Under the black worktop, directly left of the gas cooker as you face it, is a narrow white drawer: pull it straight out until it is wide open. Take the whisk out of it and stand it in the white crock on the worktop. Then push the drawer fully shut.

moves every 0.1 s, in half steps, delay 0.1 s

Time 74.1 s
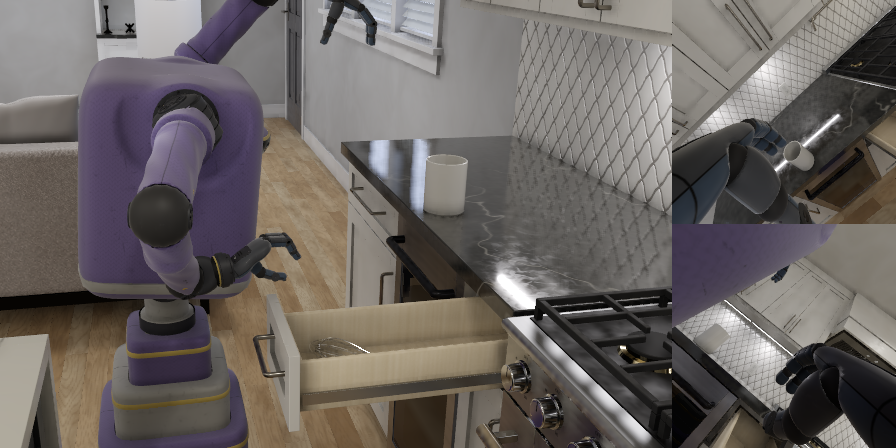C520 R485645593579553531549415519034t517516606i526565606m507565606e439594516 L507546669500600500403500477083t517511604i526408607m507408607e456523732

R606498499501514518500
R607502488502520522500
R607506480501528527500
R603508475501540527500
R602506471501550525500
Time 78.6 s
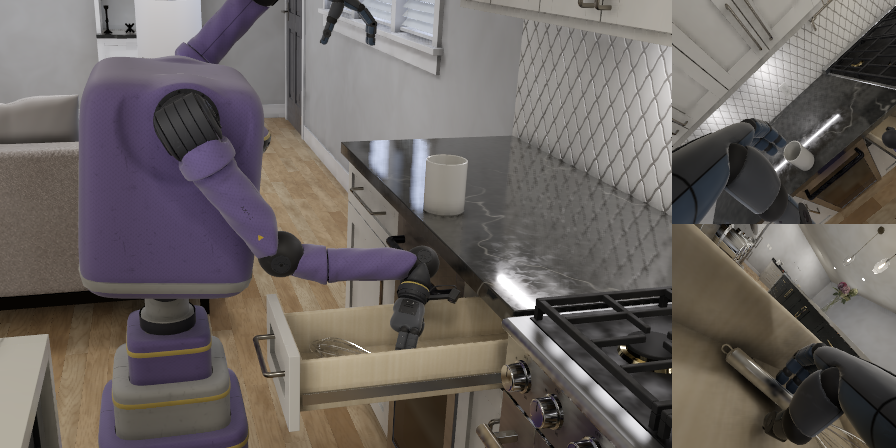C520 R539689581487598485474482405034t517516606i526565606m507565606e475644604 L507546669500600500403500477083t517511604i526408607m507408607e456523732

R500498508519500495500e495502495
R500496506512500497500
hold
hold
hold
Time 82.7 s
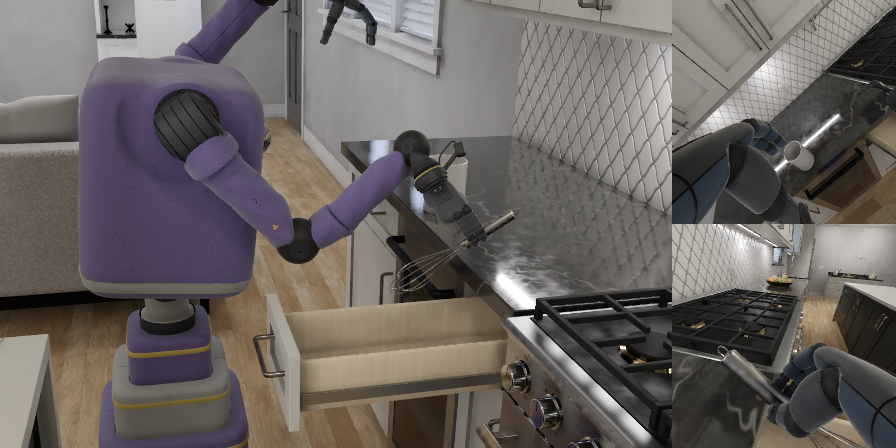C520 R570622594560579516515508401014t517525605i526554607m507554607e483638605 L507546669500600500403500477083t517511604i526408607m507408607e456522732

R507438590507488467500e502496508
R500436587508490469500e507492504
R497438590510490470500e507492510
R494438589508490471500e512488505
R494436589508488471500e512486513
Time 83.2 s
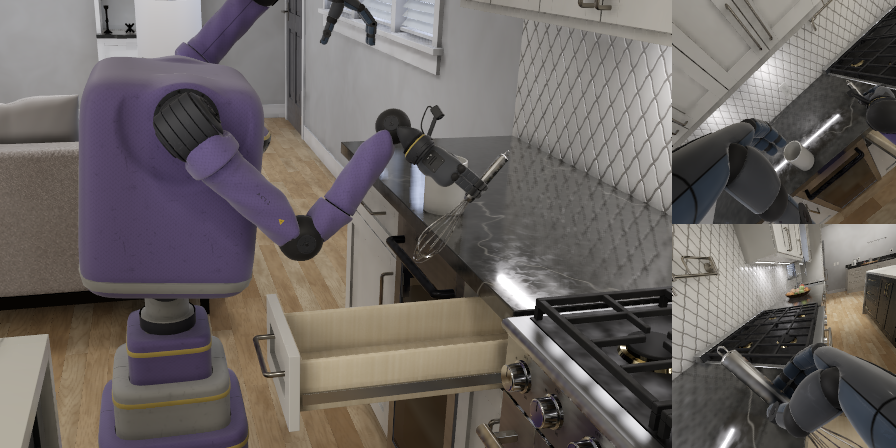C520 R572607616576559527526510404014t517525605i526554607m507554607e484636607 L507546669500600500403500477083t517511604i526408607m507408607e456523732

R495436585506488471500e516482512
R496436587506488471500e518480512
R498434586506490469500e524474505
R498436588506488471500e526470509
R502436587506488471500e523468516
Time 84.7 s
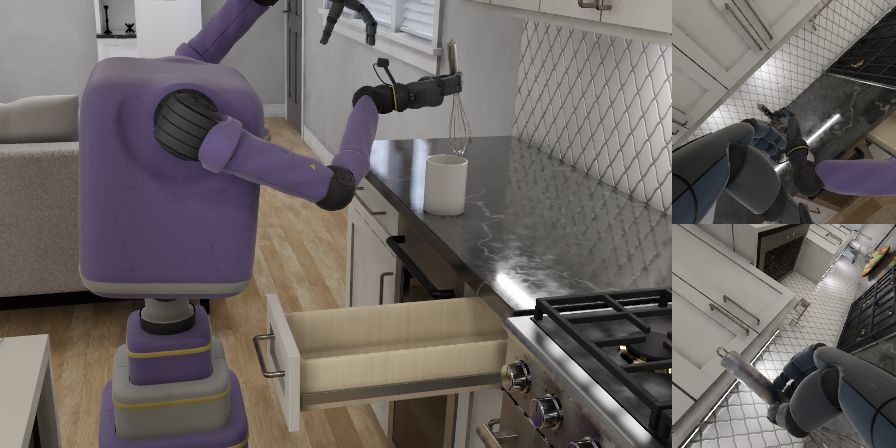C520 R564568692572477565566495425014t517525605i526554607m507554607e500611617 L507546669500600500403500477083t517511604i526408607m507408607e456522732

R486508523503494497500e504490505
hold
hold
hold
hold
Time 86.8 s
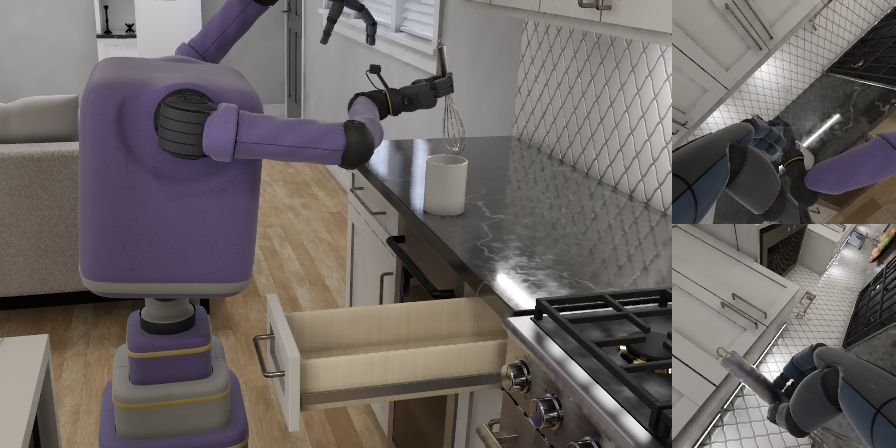C520 R562569696569475568569496428014t517525605i526554607m507554607e508590612 L507546669500600500403500477083t517511604i526408607m507408607e456522732

R478538496502500501500e486564502
R487558498502500499500e484564501
R491570496503500495500e485552500
R493576496506500492500e485544500
R492576494508500491500e484540502
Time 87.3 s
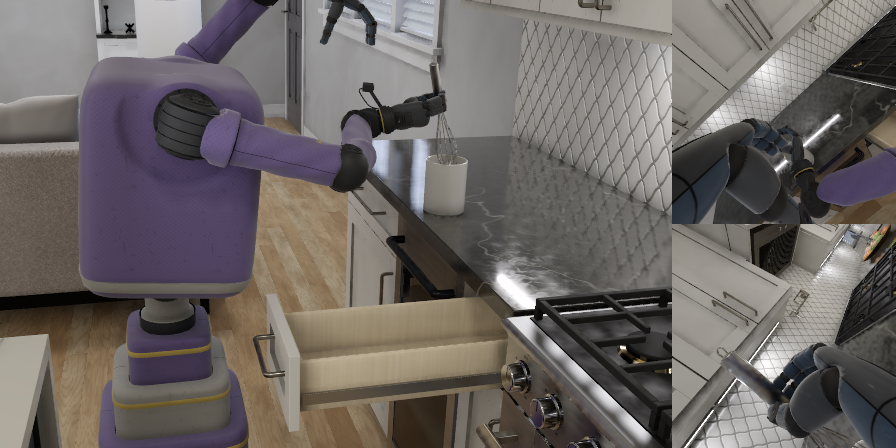C520 R559582696569473567569497428014t517525605i526554607m507554607e506603611 L507546669500600500403500477083t517511604i526408607m507408607e456523732

R490574495506500492500e483538505
R490566495506500492500e483534507
R493554496504500493500
R493538498503500495500
R495524497503500497500
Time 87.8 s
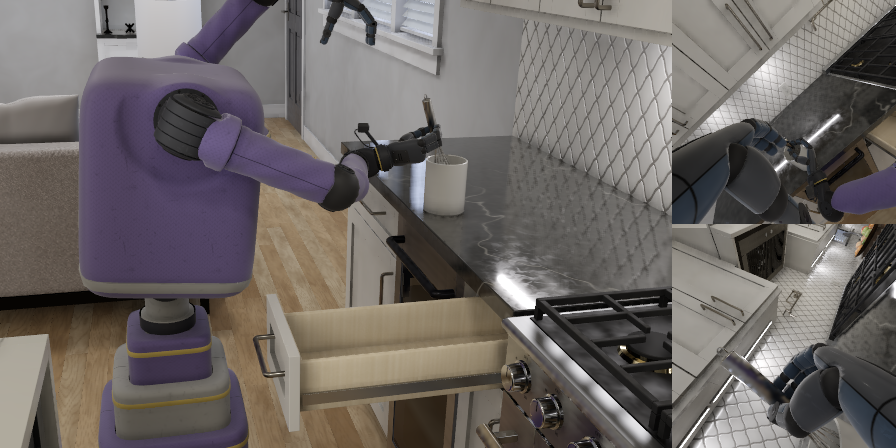C520 R557602694567464565569496427014t517525605i526554607m507554607e501614612 L507546669500600500403500477083t517511604i526408607m507408607e456522732

R497512497
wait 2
R498496499
hold
Rt502519494i500487494m500492497
Rt501506498i500495498m500497499
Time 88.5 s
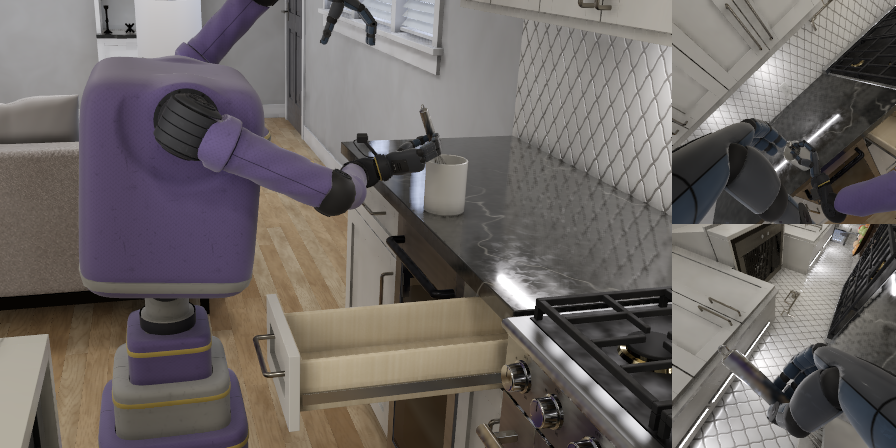C520 R557604694567462564569497427014t517525605i526554607m507554607e500615613 L507546669500600500403500477083t517511604i526408607m507408607e456522732

R492498494t500499500i500501500m500501500
R480504483t500497500i500503500m500503500
R468512468t500496500i500505500m500505500
R452520449496500499500t500487500i500515500m500515500e502516443
R441526432493498498500t500489500i500513500m500512500e503516424
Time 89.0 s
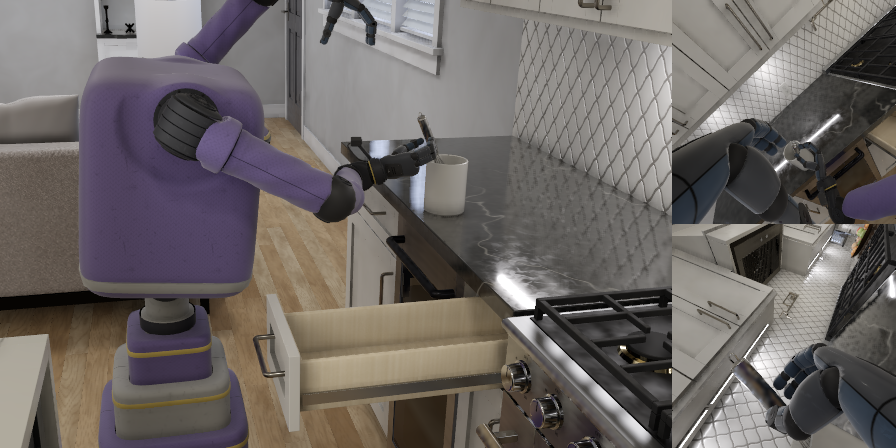C520 R551607687567463565569496427027t517519606i526561607m507561607e500617605 L507546669500600500403500477083t517511604i526408607m507408607e456522732

R443530418489496499500i500508500e501514408
R448530411484496501500t500498500e496510399
R451528408481496499500e491502396
R450530406481494499500e487496396
R452528406481494499500e481490397
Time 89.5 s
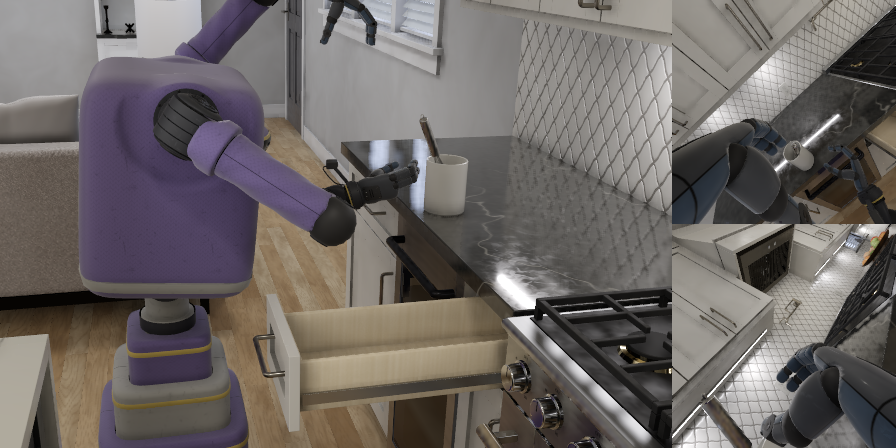C520 R537616664564473572572485432042t517511606i526569607m507569607e499619578 L507546669500600500403500477083t517511604i526408607m507408607e456523732

R453528407481494499500e476486401
R453528409481494499500e470480402
R451528410479494500500e464476404
R449528410479496500500e459472408
R448528411479496500500e452472414
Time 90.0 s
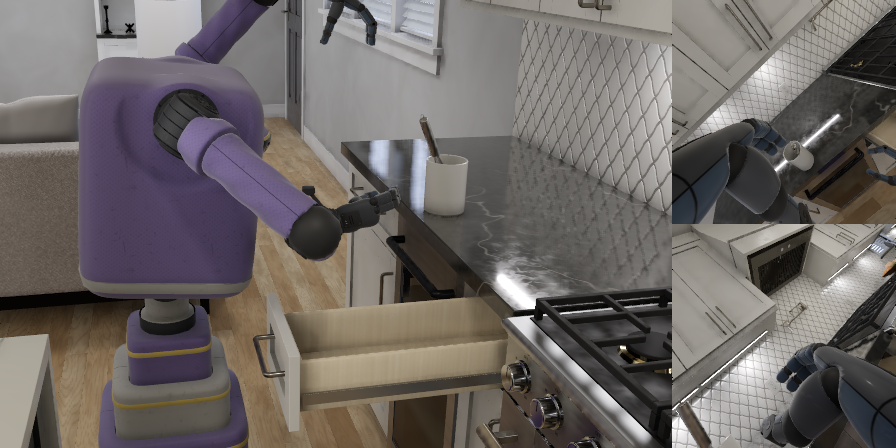C520 R525625638560487579575473439042t517512606i526569607m507569607e490613551 L507546669500600500403500477083t517511604i526408607m507408607e456523732

R442528415479496500500e448470421
R437530418479496500500e446470428
R434528423479498498500
R429530427479498498500
R426528430479500498500
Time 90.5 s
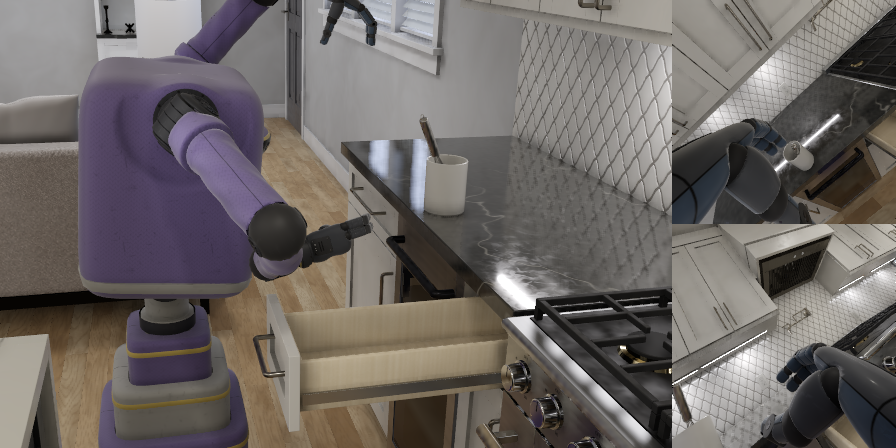C520 R510634618558501582576462447042t517512606i526569607m507569607e478607535 L507546669500600500403500477083t517511604i526408607m507408607e456523732

R421528435479500498500
R416530441479502498500
R415530443476502496500e446490472
R412530448476502496500e445494474
R410530449474502497500e455496482
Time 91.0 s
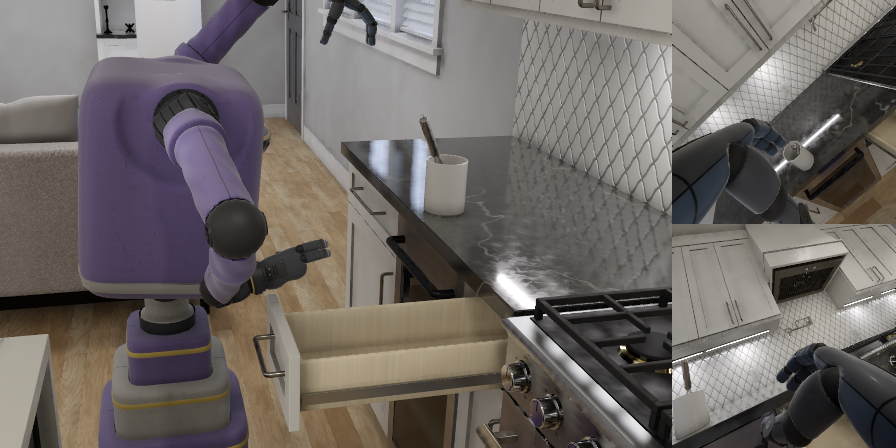C520 R489643600559517579574450455042t517512606i526569607m507569607e463602524 L507546669500600500403500477083t517511604i526408607m507408607e456523732

R411532451473504499500e465498487
R414534454469504501500e466502491
R419538457465502502500e471504494
R427544456463502502500e476506495
R438548459464502504500e479512500
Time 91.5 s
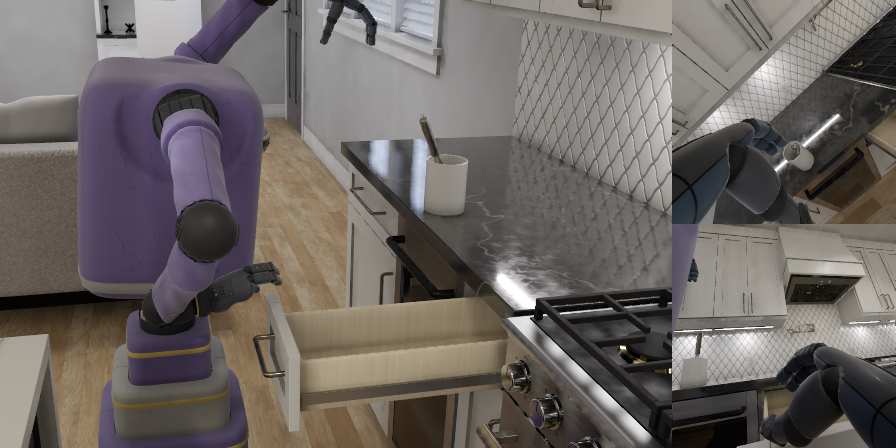C520 R465656585562541567573438471042t517512606i526569607m507569607e452602520 L507546669500600500403500477083t517511604i526408607m507408607e456523732

R446552463464502504500e479514500
R455556465461502503500
R461560465461502503500
R468560468463502502500e481524505
R472560468463504500500e479524506
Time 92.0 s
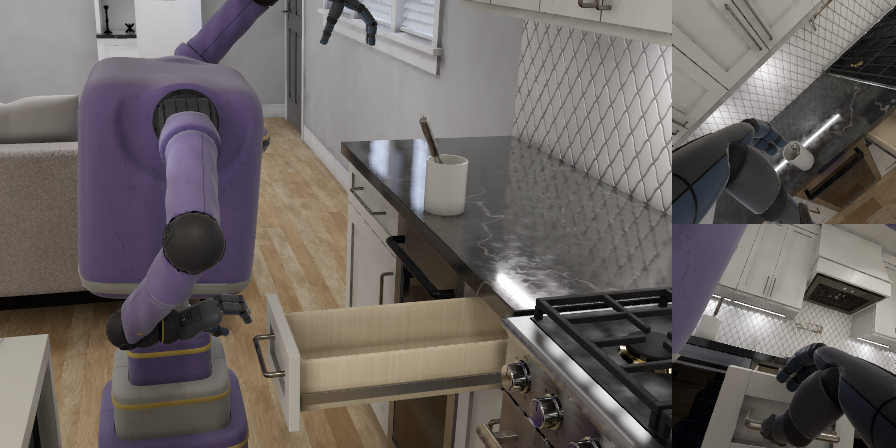C520 R454672575562562548574433492042t517512606i526569607m507569607e446608521 L507546669500600500403500477083t517511604i526408607m507408607e456523732

R477554471461504501500
R486548473463504502500
R500542477463502502500
R512538482465502502500
R517528487471502502500
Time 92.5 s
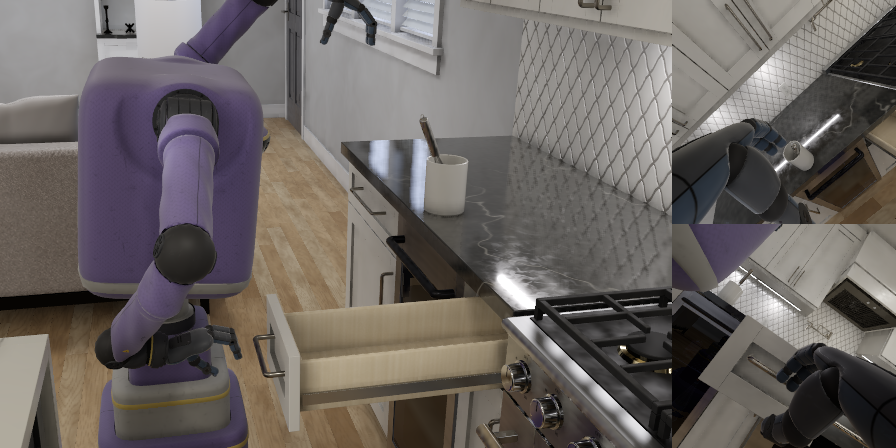C520 R452686567562575522574434513042t517512606i526569607m507569607e444613523 L507546669500600500403500477083t517511604i526408607m507408607e456523732

R517516493481502499500
R510506497489502499500
hold
hold
hold
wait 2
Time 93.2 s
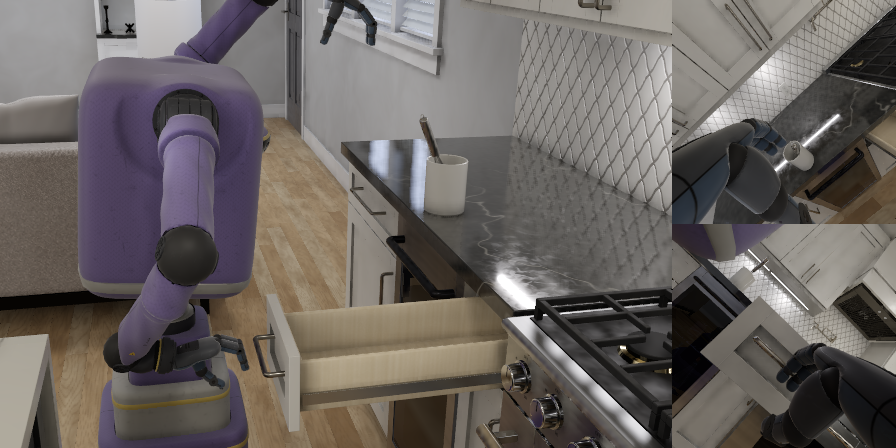C520 R455689566563577514574436518042t517512606i526569607m507569607e444613523 L507546669500600500403500477083t517511604i526408607m507408607e456523732

R499498502
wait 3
R507498504
R516498506
R525498507
R532498510
R552498514
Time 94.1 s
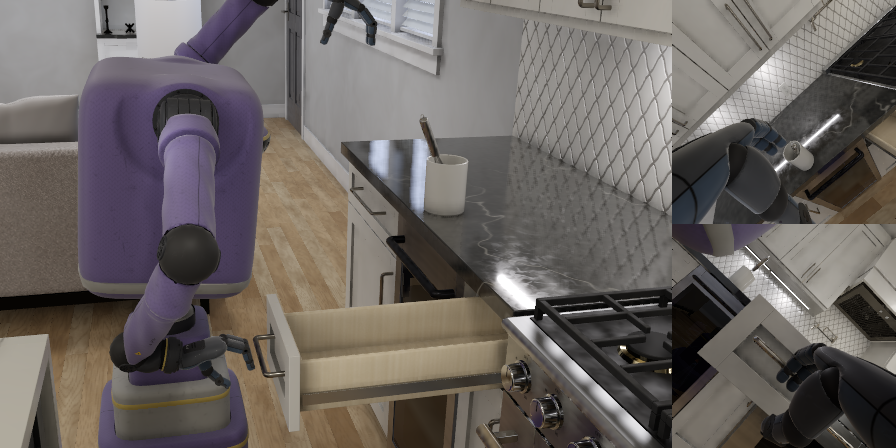C520 R458689567563577514574436518042t517512606i526569607m507569607e445612523 L507546669500600500403500477083t517511604i526408607m507408607e456523732

R572498519501500498500
R594500523503500495500i500502500
R605502526502500493500
R610502527502500491500e532506512
R610502527501500489500i500503500
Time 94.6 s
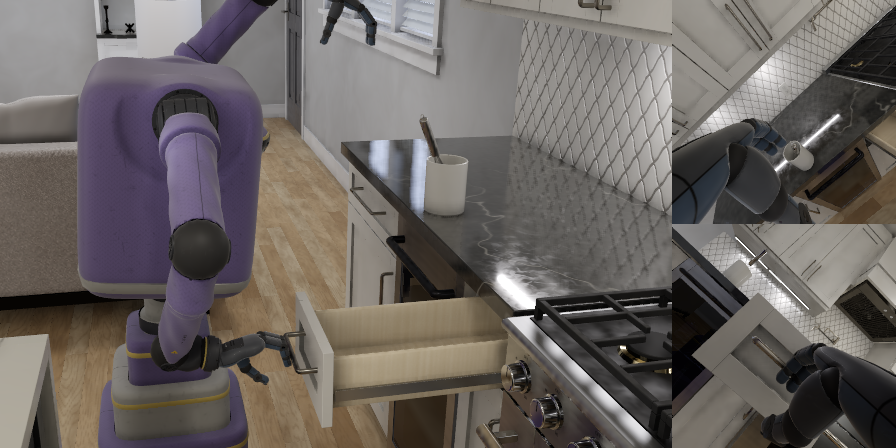C520 R477689571565574516572433518040t517512606i526567606m507567606e450610523 L507546669500600500403500477083t517511604i526408607m507408607e456523732

R608500527503502489500m500503500
R608500527503502489500i500504500
R610500527502500487500
R610500527502500487500m500502501
R610498527503500489500i500504501e538526531
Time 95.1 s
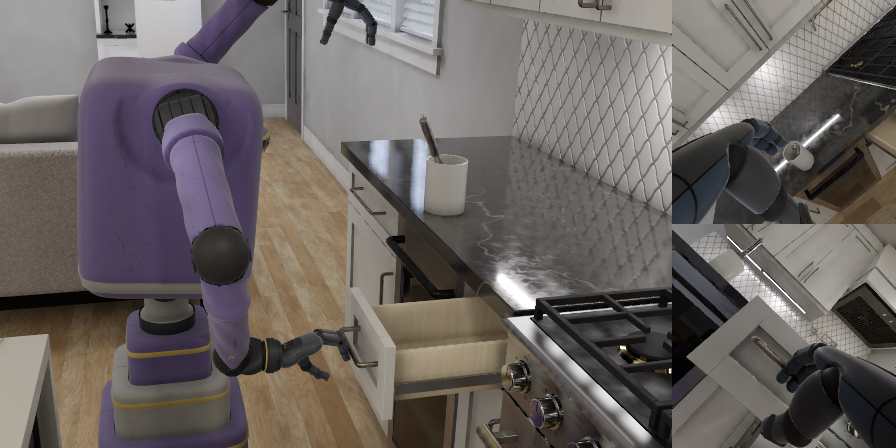C520 R506690578573566518564425516041t517512606i526568606m507568606e458615527 L507546669500600500403500477083t517511604i526408607m507408607e456523732

R608498527503500489500e541526534
R610498527504502491500i500505501e540526537
R610496529502502493500e539526541
R610496527500500494500e541524542
R610496527501500496500m500501500e542522546
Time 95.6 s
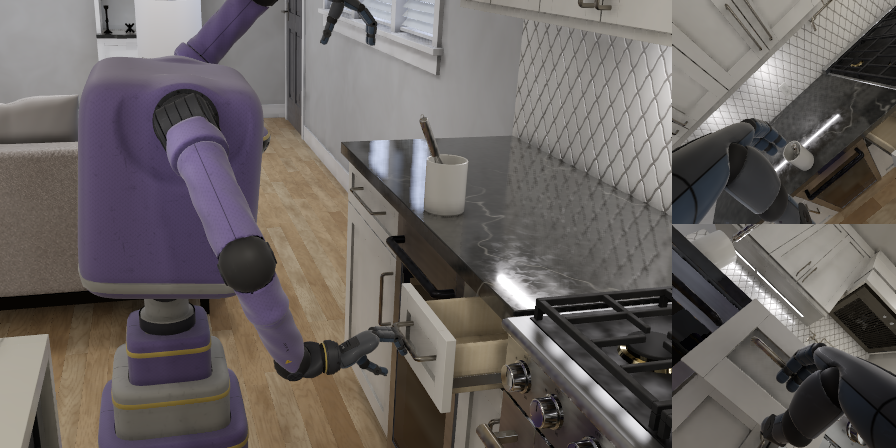C520 R537691586579558519557419514041t517512606i526568607m507568607e469623539 L507546669500600500403500477083t517511604i526408607m507408607e456523732

R606496528i500505500e543520550
R601494525e542516552
R583494522e537512548
R563494517
R541494511
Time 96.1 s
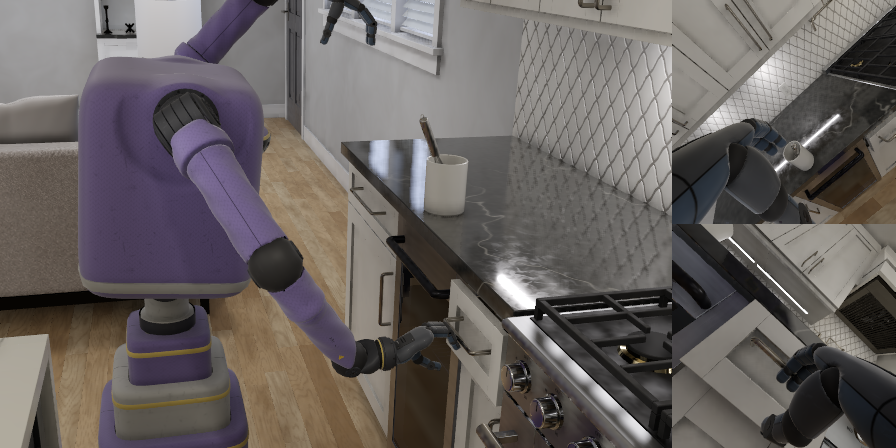C520 R560691592580557519556418514042t517512606i526569606m507569607e477627549 L507546669500600500403500477083t517511604i526408607m507408607e456523732

R525494507
R511496503i500501500
Ri500499500
R498498501
Ri500499500
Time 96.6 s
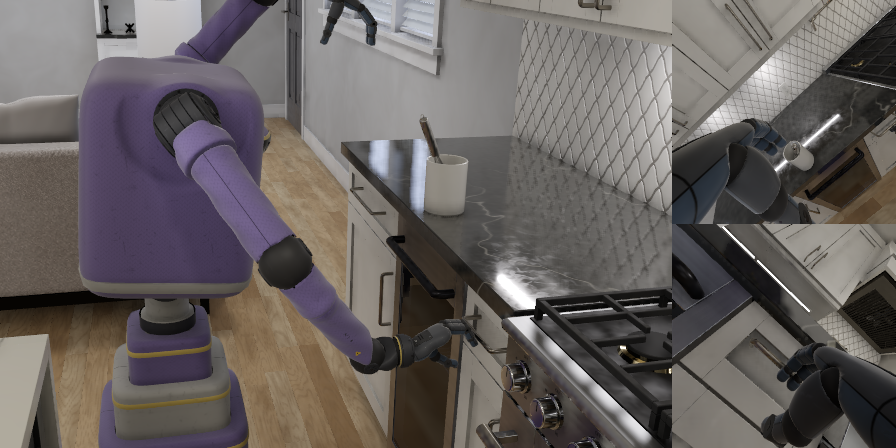C520 R567691593580557519556418514043t517512606i526570607m507570607e480628553 L507546669500600500403500477083t517511604i526408607m507408607e456522732

R494496502502500499500t500493500i500505500m500505500
R480492497t500491500i500508500m500508500
R462488492500500500500
R438482488
R420472483
R413464481e468464440
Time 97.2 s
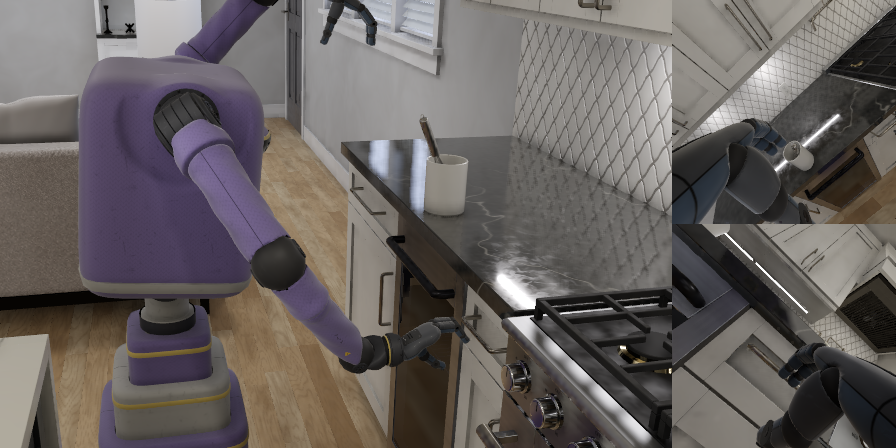C520 R557688591579557520556418513059t517503606i526577607m507577607e474624543 L507546669500600500403500477083t517511604i526408607m507408607e456522732

R418462484e473460448
R435468490
R454478492
R476488496
R492494500
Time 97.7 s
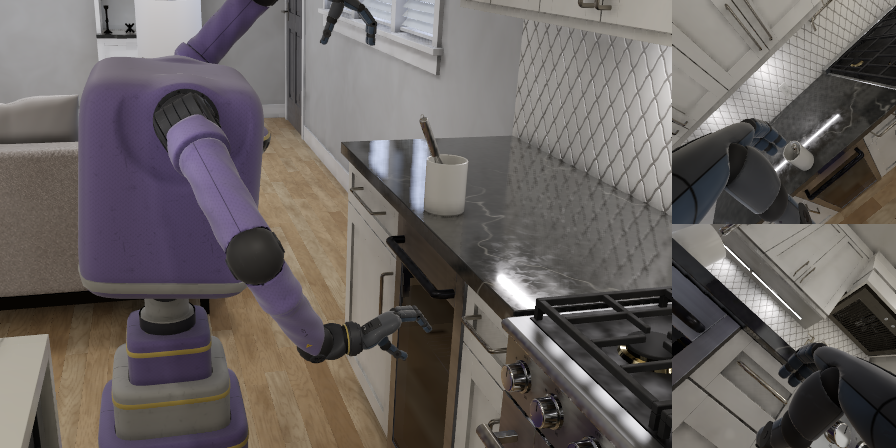C520 R541681587580557520556418513059t517503606i526577607m507577607e469617534 L507546669500600500403500477083t517511604i526408607m507408607e456523732

hold
hold
hold
hold
hold
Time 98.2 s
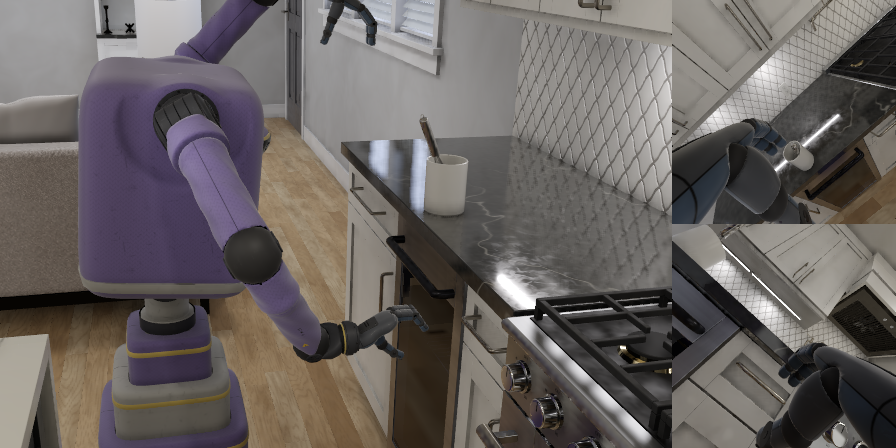C520 R540681587580557520556418513059t517503606i526577607m507577607e469617534 L507546669500600500403500477083t517511604i526408607m507408607e456523732

hold
hold
hold
hold
hold
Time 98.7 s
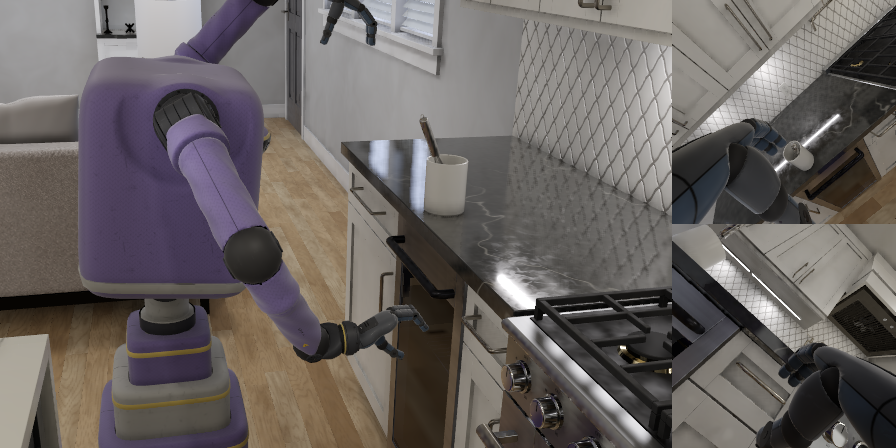C520 R540681587580557520556418513059t517503606i526577607m507577607e469617534 L507546669500600500403500477083t517511604i526408607m507408607e456523732

done
